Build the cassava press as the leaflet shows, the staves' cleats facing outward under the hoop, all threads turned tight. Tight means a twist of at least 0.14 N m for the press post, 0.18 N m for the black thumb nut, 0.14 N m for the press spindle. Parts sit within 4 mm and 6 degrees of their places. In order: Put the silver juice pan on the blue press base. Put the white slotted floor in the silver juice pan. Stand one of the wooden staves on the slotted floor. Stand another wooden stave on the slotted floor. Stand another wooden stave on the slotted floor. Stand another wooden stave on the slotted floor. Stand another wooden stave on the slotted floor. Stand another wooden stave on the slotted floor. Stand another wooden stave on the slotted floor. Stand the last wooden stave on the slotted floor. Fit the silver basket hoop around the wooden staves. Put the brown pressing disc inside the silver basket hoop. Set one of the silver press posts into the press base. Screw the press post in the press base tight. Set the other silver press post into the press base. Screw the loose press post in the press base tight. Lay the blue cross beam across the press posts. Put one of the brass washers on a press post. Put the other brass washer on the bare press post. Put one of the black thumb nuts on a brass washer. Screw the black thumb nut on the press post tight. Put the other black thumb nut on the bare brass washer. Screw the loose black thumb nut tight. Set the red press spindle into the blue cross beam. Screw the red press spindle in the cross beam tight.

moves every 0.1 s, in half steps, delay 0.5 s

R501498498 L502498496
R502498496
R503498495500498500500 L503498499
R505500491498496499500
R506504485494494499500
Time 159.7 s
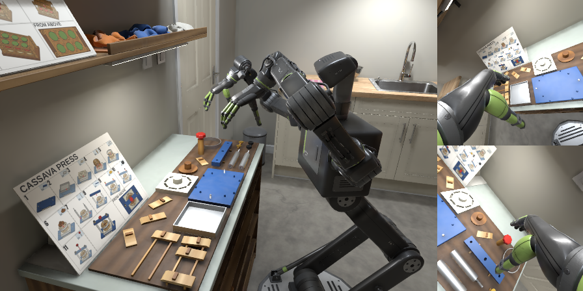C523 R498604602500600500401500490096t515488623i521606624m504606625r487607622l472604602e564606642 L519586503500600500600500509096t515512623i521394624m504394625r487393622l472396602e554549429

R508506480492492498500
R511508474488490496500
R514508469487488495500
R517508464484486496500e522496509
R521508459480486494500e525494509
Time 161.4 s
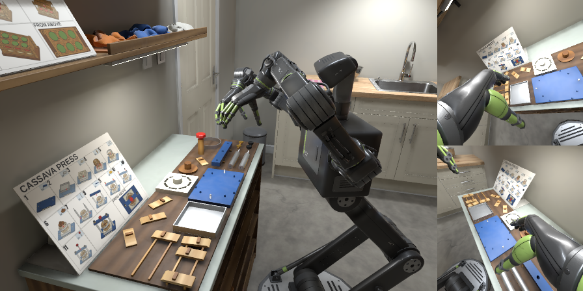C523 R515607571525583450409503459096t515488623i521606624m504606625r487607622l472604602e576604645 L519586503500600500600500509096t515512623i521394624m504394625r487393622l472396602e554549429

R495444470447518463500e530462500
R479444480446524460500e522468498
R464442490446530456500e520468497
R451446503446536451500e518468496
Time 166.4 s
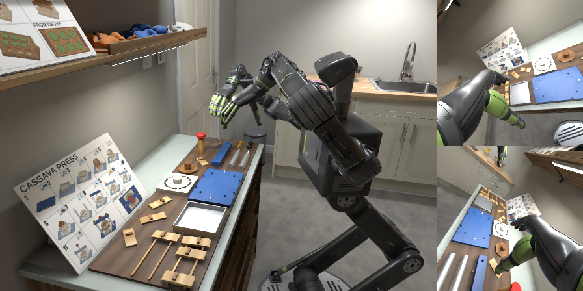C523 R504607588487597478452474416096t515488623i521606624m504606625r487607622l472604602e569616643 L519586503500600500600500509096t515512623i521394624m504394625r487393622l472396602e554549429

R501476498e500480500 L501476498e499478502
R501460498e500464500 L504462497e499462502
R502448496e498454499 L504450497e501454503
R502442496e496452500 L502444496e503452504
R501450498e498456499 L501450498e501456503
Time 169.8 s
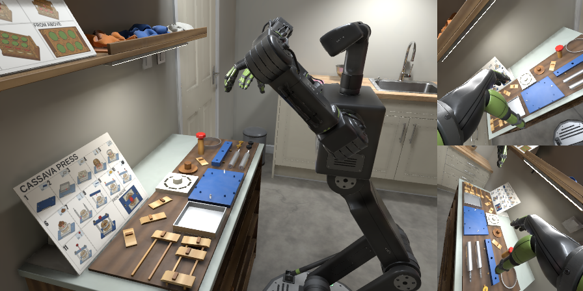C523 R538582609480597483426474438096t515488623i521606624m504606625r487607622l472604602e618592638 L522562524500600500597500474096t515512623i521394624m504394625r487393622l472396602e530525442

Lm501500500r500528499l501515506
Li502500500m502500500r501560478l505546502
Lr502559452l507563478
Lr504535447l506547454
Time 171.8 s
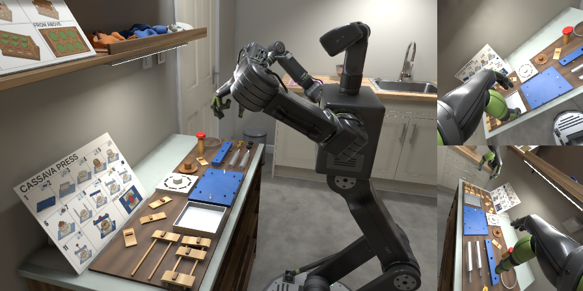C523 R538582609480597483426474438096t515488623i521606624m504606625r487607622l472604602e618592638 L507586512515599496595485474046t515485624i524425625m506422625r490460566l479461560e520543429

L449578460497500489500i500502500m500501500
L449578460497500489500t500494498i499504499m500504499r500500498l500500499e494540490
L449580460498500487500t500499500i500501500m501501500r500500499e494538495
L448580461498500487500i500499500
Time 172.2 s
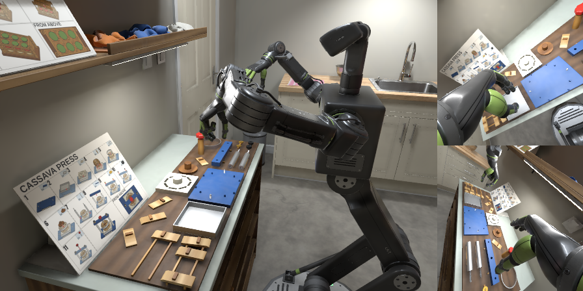C523 R538582609480597483426474438096t515488623i521606624m504606625r487607622l472604602e618592638 L497602505523597494594476475024t515475625i524436626m506434625r490460566l479461560e518551425

L448580461497500489500m500499500r500500501
L449580460497500489500l500500501
L449580460498500487500
L453570464497500489500
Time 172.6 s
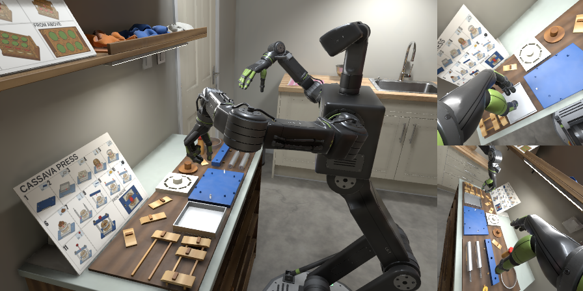C523 R538582609480597483426474438096t515488623i521606624m504606625r487607622l472604602e618592638 L484621496534594491590465475014t515468624i523439625m506438625r490460566l479461559e516564421

L468548474499500493500
L483526484499500497500
L493512492
L496506495500500500500
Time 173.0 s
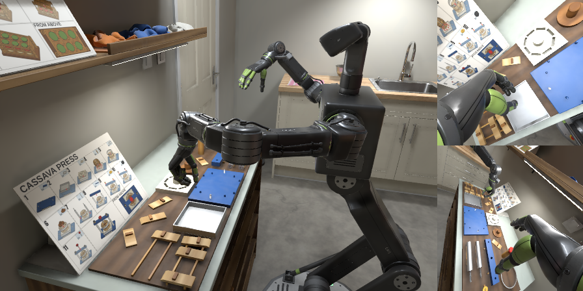C523 R538582609480597483426474438096t515488623i521606624m504606625r487607622l472604602e618592638 L474637489542590489587457476016t515469624i524438625m506438625r490460566l478461559e514571422

hold
hold
hold
hold
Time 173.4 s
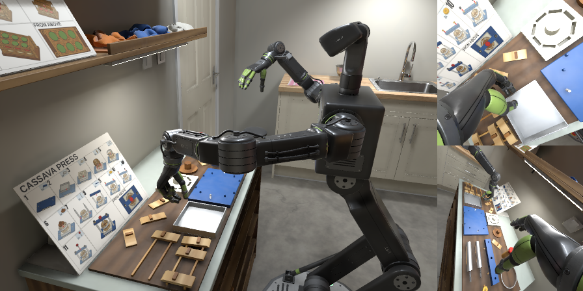C523 R538582609481597483426474438096t515488623i521606624m504606625r487607622l472604602e618592638 L467648483548587487584450477016t515469624i524438625m506437625r490460566l478461560e513578425

hold
L502496496e498494504
L503496495e499492502
hold
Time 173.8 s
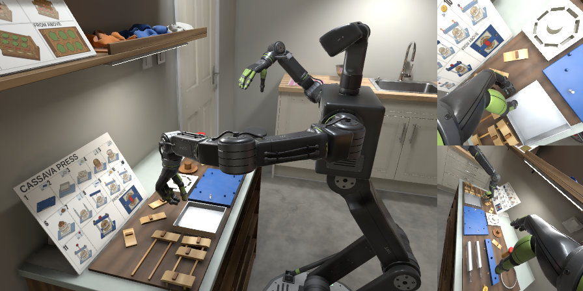C523 R538582609481597483426474438096t515488623i521606624m504606625r487607622l472604602e618592638 L466649483548587487584450477016t515469624i524438625m506437625r490460566l478461560e512579426

hold
hold
L503514499
L503532499
L504548497498500499500
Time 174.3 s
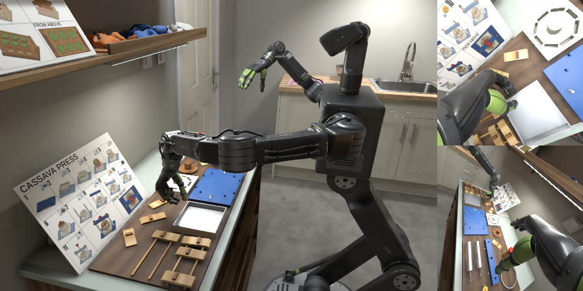C523 R538582609480597483426474438096t515488623i521606624m504606625r487607622l472604602e618592638 L466649483548587487584450477016t515469624i524438625m506437625r490460566l478461560e513577426

L501552498
L503548499
L503536499t500494500i500505500m500504500
L502520496
L502510496i500505500m500505500
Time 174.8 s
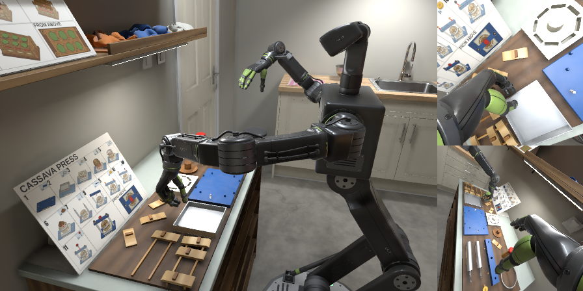C523 R538582609480597483426474438096t515488623i521606624m504606625r487607622l472604602e618592638 L467654483548587487584450477016t515469624i524438625m506437625r490460566l478461560e512580426

Lt500495500i500505500m500505500
Lt500495500m500505500
Lt500495500i500500499m501500500
Lt501492497i499504498m500503498r500500499l501500499
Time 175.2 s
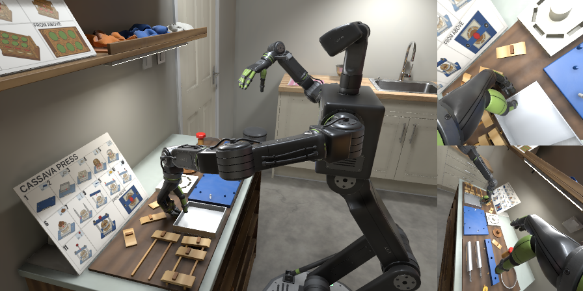C523 R538582609480597483426474438096t515488623i521606624m504606625r487607622l472604602e618592638 L467662483549586486583450477015t515468625i524438625m506438625r490460566l478461560e512584428

Lt502485493i498508497m499507496r500500497l501500497
L501498498t502479491i497512496m499511495
Li498511496m499511495r500500497l501500497
Lr500500497l501500497
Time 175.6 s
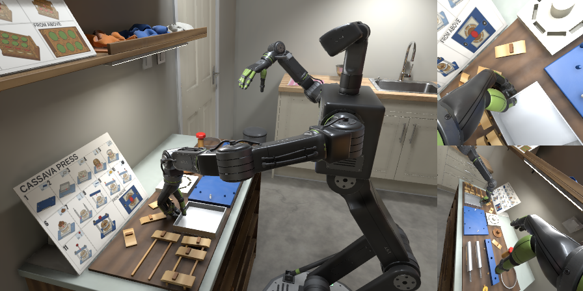C523 R538582609480597483426474438096t515488623i521606624m504606625r487607622l472604602e618592638 L467664483548587487584450477004t515463625i524444626m506443626r490460566l478461560e512585428

L501494498500500500500r500500497
L501480498r500500497l500500498
L501462498r500500497l500500498
L502446501e498468499
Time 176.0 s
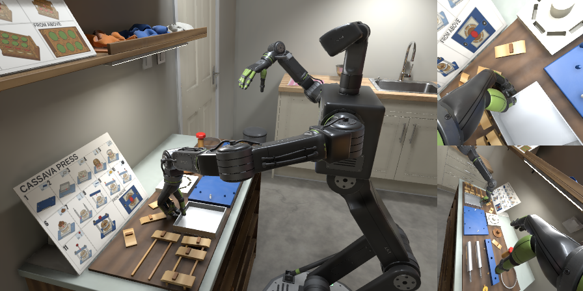C523 R538582609481597483426474438096t515488623i521606624m504606625r487607622l472604602e618592638 L467664483548587487584450477001t515461624i523445625m506444625r490460564l479461557e512585428

L505438507t503479491r500499498l500499498e500468500
L508442523e494478511
L511454540499500497500e490484528
L517470563r499499499l500499499e484490548
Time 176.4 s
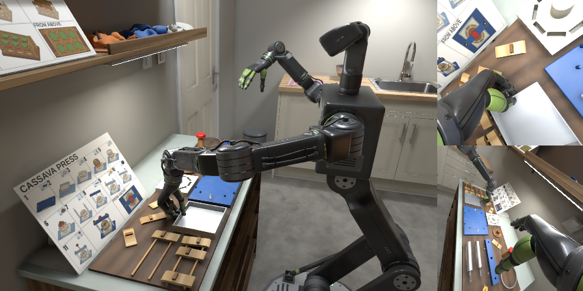C523 R538582609481597483426474438096t515488623i521606624m504606625r487607622l472604602e618592638 L467663483548587487584450477002t515461624i524445625m506444625r491460560l479461555e512585427

L519482580499500497500e484494561
L524490592e483498570
L525492594499500497500t502480492r500499499l500499499e488500575
L527492595e490502579
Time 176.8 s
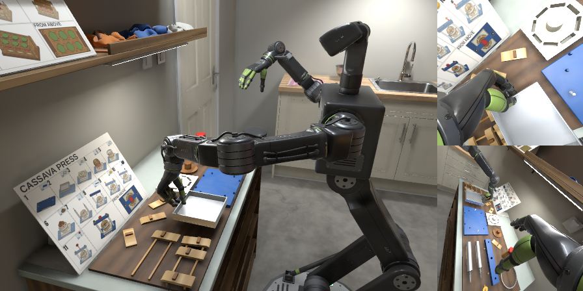C523 R538582608480597483426474438096t515488623i521606624m504606625r487607622l472604602e618592638 L467652485547587487584451477001t515461624i524445625m506444625r491460558l479460552e512579427

L527494595500500496500e495504583
L525492594e500504586
L525494594e503504592
L523498589
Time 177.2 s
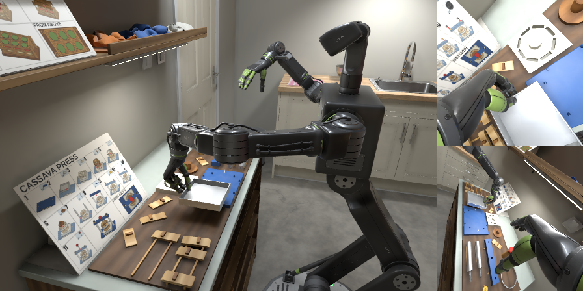C523 R538582609481597483426475438096t515488623i521606624m504606625r487607622l472604602e618592638 L471648501548587486584450477001t515461624i524445625m506444625r490459557l478459552e509577438

L521502576
L514512546
L507518517
L501516498499500497500
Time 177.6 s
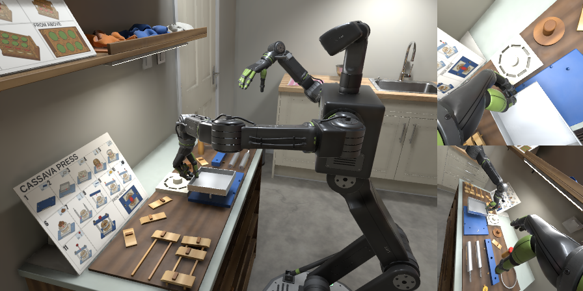C523 R538582609480597484426474438096t515488623i521606624m504606625r487607622l472604602e618592638 L476647523550586486583448477001t515461624i524445625m506444625r490458556l478458551e508577455

L502508496
L502502496
hold
L502498496
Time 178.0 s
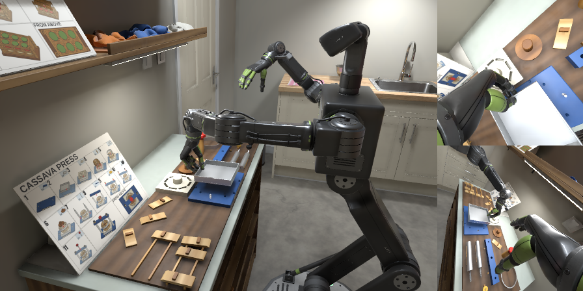C523 R538582609481597483426474438096t515488623i521606624m504606625r487607622l472604602e618592638 L480649539550586486583448477001t515461624i524445625m506444625r490458556l478458551e509580471

hold
hold
R502498496
hold
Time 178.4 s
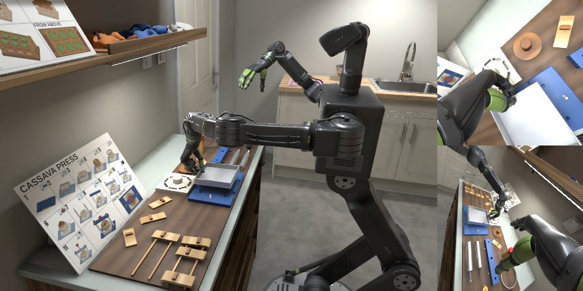C523 R538582609480597484426474438096t515488623i521606624m504606625r487607622l472604602e618592638 L480651539550585486582448477001t515461624i524445625m506444625r490458556l478458551e510582472

hold
L503502499500500500500
L504508497499500502500
L505512496499498502500
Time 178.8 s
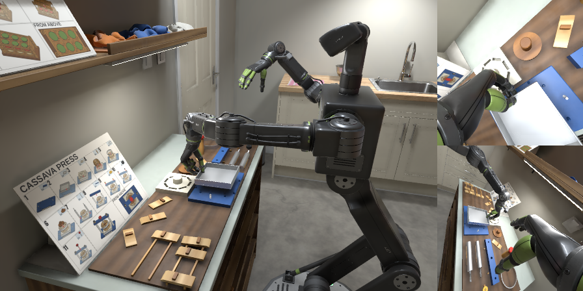C523 R538582609481597483426474438096t515488623i521606624m504606625r487607622l472604602e618592638 L480652539550585486582448477001t515461624i524445625m506444625r490458556l478458551e510582472

L504510497499498502500
L504506497
L504504497500500500500
hold
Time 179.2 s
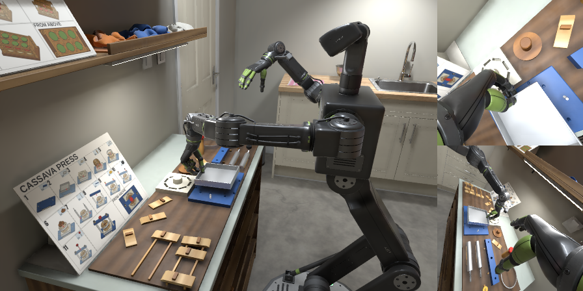C523 R538582609480597483426474438096t515488623i521606624m504606625r487607622l472604602e618592638 L481653539549586486583449478001t515461624i524445625m506444625r490458556l478458551e510582472

hold
L501496498
hold
hold
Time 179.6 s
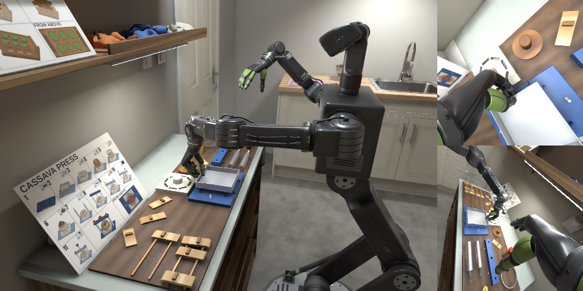C523 R538582609481597483426474438096t515488623i521606624m504606625r487607622l472604602e618592638 L481656539548587486584450478001t515461624i524445625m506444625r490458556l478458551e510583471

hold
hold
L502498496500498500500
L504500497
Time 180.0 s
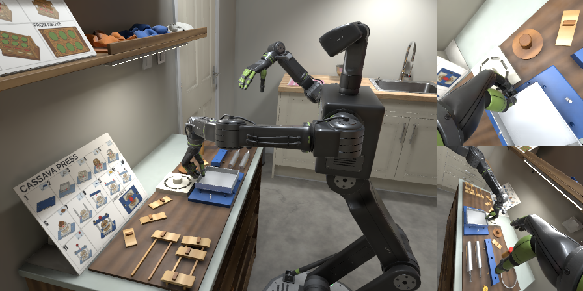C523 R538582609480597483426474438096t515488623i521606624m504606625r487607622l472604602e618592638 L481656539548587486584450478001t515461624i524445625m506444625r490458556l478458551e510583471

L504500497
L502502496500500500500
L502502496
L502502496
L503504499
